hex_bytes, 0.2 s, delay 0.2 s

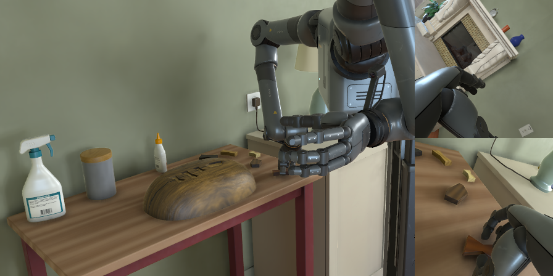R 217 643 1612, -19 98 2, 21 2 98, 13, tips 17 26 108, 26 67 109, 6 44 75, -13 40 67. L 116 228 733, -100 -3 5, 6 -7 100, 96, tips 17 13 122, 29 -106 123, 6 -107 125, -18 -107 121. Base. Camera 649, -2 29 96, 100 7 0

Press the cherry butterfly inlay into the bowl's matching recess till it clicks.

7F680283B800800800DD2800800800800800800800800800800800800800800800800800800000800800800800800800800800800800800800800800800
